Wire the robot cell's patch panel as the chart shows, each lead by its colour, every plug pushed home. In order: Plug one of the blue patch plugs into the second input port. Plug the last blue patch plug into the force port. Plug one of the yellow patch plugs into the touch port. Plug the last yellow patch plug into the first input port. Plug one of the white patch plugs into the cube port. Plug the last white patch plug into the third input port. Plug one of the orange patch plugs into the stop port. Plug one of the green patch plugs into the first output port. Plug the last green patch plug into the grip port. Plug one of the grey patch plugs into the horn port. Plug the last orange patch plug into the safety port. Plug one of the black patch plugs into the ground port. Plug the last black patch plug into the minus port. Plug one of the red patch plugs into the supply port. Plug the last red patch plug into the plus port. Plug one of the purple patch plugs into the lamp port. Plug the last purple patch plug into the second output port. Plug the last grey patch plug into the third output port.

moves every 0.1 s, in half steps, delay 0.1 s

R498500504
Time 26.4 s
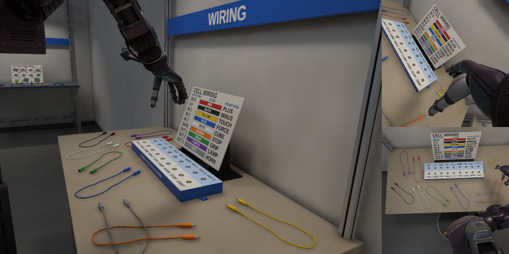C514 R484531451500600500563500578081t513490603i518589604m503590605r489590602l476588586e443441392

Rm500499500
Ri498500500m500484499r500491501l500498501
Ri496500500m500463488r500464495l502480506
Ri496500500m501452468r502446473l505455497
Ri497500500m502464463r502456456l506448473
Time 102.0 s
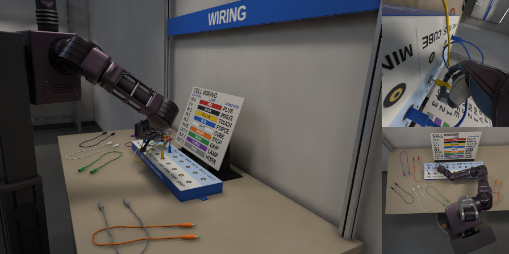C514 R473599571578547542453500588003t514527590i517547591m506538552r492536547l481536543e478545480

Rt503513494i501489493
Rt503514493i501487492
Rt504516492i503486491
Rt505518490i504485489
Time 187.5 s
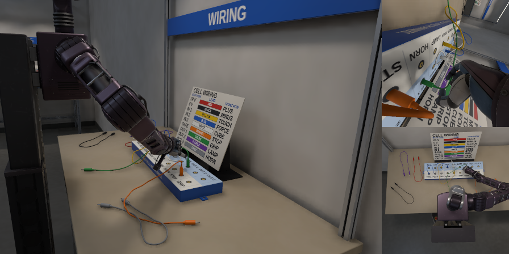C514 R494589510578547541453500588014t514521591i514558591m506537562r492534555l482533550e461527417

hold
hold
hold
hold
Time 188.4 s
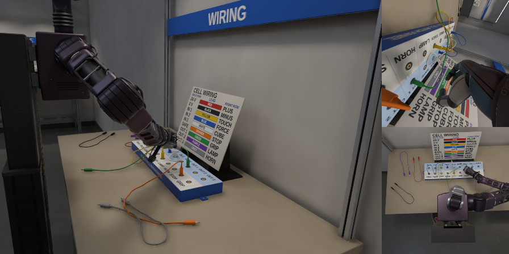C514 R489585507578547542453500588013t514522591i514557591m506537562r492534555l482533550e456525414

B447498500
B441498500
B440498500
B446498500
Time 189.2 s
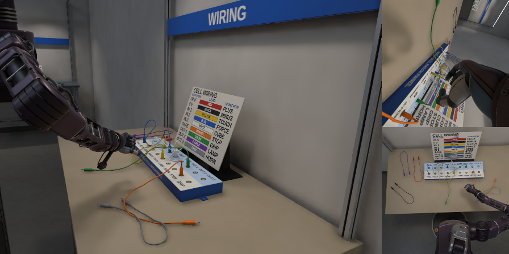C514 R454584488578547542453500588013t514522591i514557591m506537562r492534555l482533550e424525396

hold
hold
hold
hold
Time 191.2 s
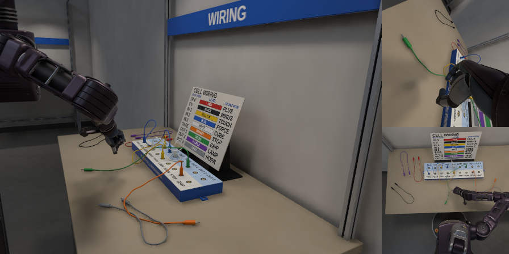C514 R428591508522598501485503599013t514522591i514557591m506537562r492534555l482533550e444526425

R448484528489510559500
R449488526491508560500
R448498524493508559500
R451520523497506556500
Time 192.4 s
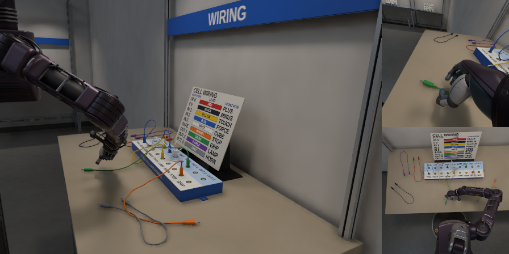C514 R408606517448586497494500600013t514522591i514557591m506537562r492534555l482533550e443537439

hold
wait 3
R499500497
hold
hold
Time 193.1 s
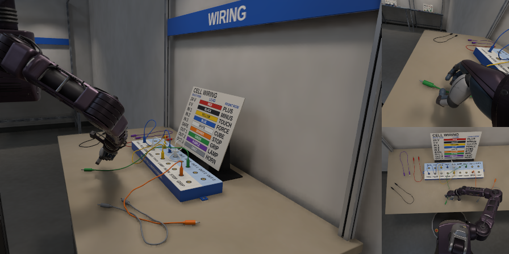C514 R408606517448585497495500600013t514522591i514557591m506537562r492534555l482533550e442537438

hold
R479514507
R459528511499502497500
R447538512e496516531
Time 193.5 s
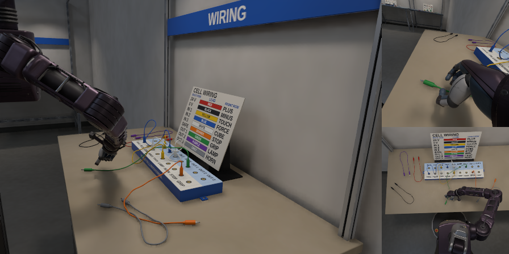C514 R405609518448586497495500600013t514522591i514557591m506537562r492534555l482533550e442538440

R451538509501502498500e493518528
R465538507
R478536505
R487530503
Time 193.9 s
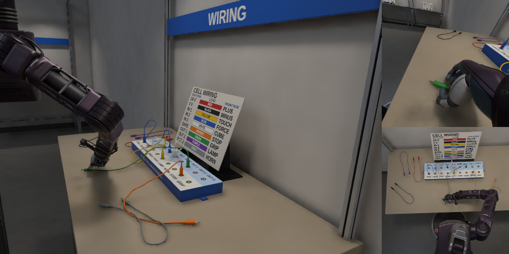C514 R398616519449586498496500600013t514522591i514557591m506537562r492534555l482533550e440542445

R491522500
R496512500
hold
Rt499501500i500498500
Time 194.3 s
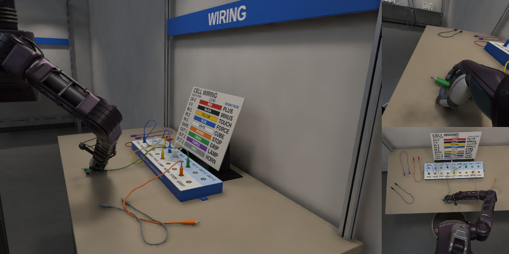C514 R397618519449586498496500600013t515522590i514557591m506537562r492534555l482533550e439544445

Rt500504499i501496499m500500498r500501498l500500498
Rt500505499i501495499m500500497r500500497l501500498
Rt500508498i501493497
Rt500511497i501490496m500500497r500500498l501500498
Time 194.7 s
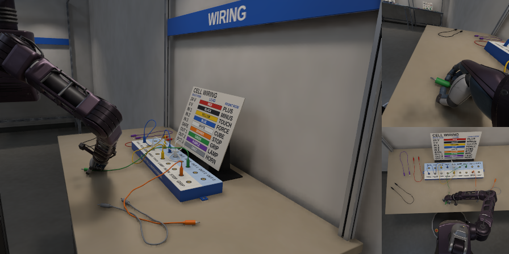C514 R397619519449586498496500600006t515526589i515552590m506537559r492534553l483533548e439544445

R497504501t500510497r500500498
Rt500509497i501493497m500500497r500500498l500500498
Ri501492497r500500498l500500498
Rt500509497m500500497r500500498
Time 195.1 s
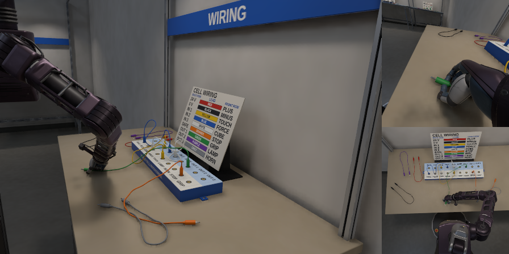C514 R397619519449586498496500600001t516529588i515550589m506537556r492534550l483533546e439544445

Ri501491497r500500498l500500498
R497500501t501512495i502489495m500500498r499501498l500501498
R497492501t501515493i503486493m500501498
R497478501t501516492i503486492
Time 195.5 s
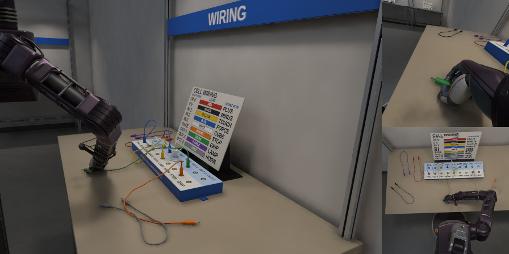C514 R397618519449586498496500600001t515530589i515549590m506537554r492534548l482534544e439544445

R497460501t501515492i503486492r500501499l500501499
R497448501t501510495i502490495m500500499
R499444502t500507497i501493497r500501499
R499450502t501507497r500501499l500501500
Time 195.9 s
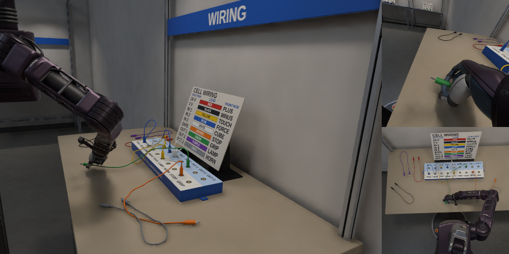C514 R397610519449586498496500600002t515530589i515549591m506538552r492535547l482535543e441540442

R497468501t501509496i502491496
Rt501507497i501492496
R497498501
Ri501492496
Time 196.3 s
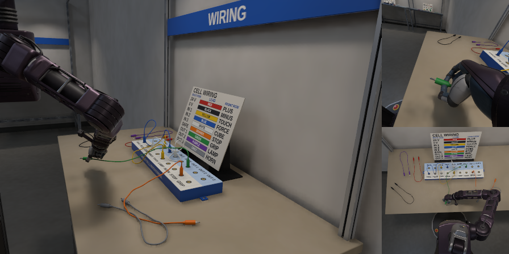C514 R397606519449586498496500600002t515529590i515550591m506538552r492536547l482535543e442539441

hold
R504478496
R516440486501498498500e520454477
R529406477504498497500
R536392468504496496500t501508496i502491496
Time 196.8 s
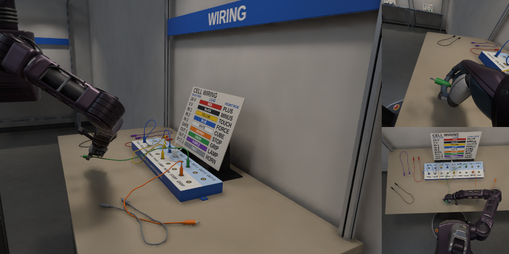C514 R399599517450586498496499600002t515529590i515550591m506538552r492536547l482535543e445532437

R540392464505496494500t501510495i502490494
R545394458506494492500t502512494i503488493
R552402454508496488500t502514493i502487492
R560410447510496485500t502516491i503485491
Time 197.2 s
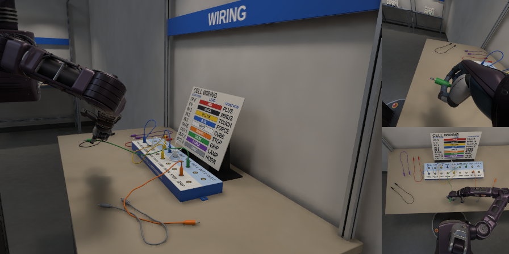C514 R408579510454589501493496600002t515530590i515549591m506538552r492536547l482535543e446517424

R567424441510496480500t503517490i504484490
R573438438510496476500i503484489
R578454436511496474500
R582468433511498470500t502517490
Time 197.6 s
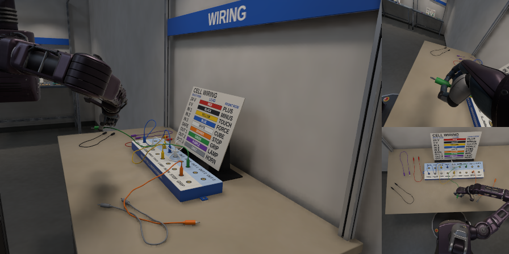C514 R422565499467594506490490599001t516530589i515549591m506538552r492536547l482535543e439508408

R585478435510498467500
R587484440508498461500
R592488449507498459500
R592490458504498455500t502515491i503486491
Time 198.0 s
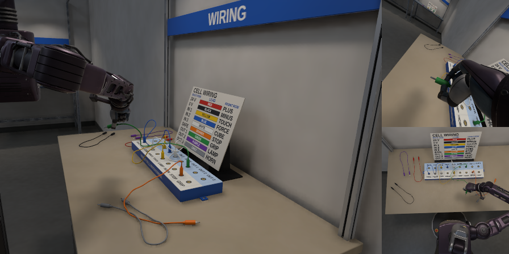C514 R439561487488598513486486598001t515530589i515549591m506538552r492536547l482535543e431506397

R593494465503500453500t502514492i503487492
R592496472502500452500t501509495i502491495l500500499
R590500475502502450500t501508496i502492496
R589502477502502450500
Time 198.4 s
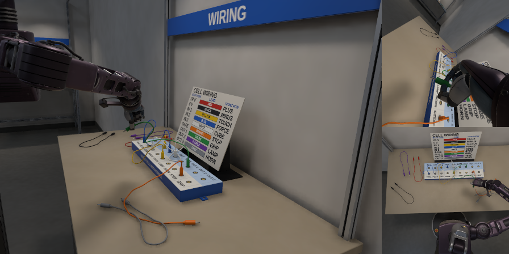C514 R458560480518597515481488598002t515529590i516549591m506538552r492536547l481535542e428505394

R589506477503504448500t501510495i501490494e495494493
R588512479502504450500t501512494i501488493l500500501
R588520481504504451500t502514493i502487492
R586530484504502451500t502516491i503486491
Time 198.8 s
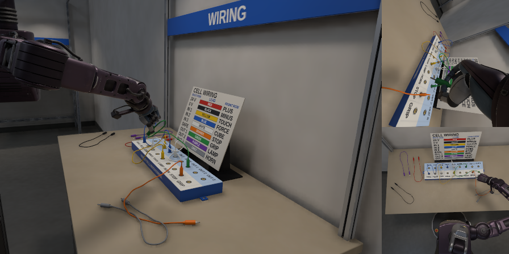C514 R476561476548586517480492598002t515529590i516549591m506538552r492536546l481535542e427505393

R585542491504502451500t503517490i503484489
R582556496503502453500
R573570505503500457500
R565586512502500461500e521574544
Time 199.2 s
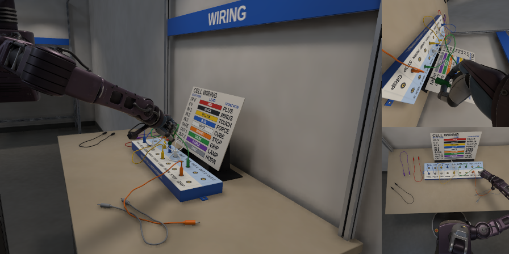C514 R493569474572567518480496598001t516530589i515549590m506538552r492536547l481535543e432510399

R551590518501498467500e517582546
R538592519501500476500
R525578521502498483500
R516566521502498487500
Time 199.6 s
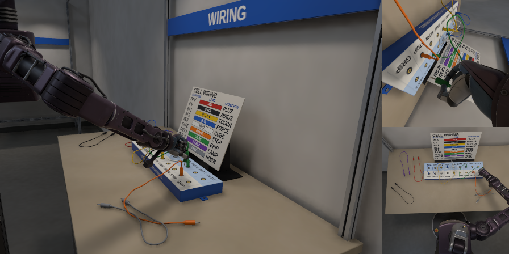C514 R503585477584551519478499598001t516530589i515549590m506538552r492536547l481535543e435524408

R508544515499498493500
R503522508t502515491i503486491
R498506504t501511495i502490495l501500499
Rt500507497i501493497
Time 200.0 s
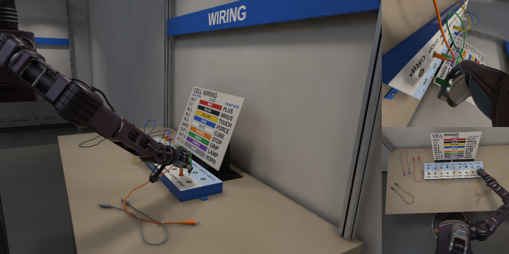C514 R505593479586547520477500597001t516530589i515549591m506538552r492536547l481535543e437528412

hold
Ri501493496
Rl500500501
hold
